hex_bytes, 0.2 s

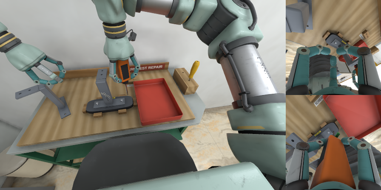R -76 245 322, -1 100 5, 55 5 -83, 41, tips 0 -28 145, 28 16 146, -23 12 146. L -338 269 319, 35 93 7, 12 -12 99, 18, tips 0 17 132, 15 -9 133, -15 -8 133. Base. Head -8 48. Camera 1316, 0 75 67, 100 0 0

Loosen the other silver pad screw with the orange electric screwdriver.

9EA94D7B484E83581BD0680080080080080080080080080070380BA2F946833891DE4800800800800800800800800800800800800800800
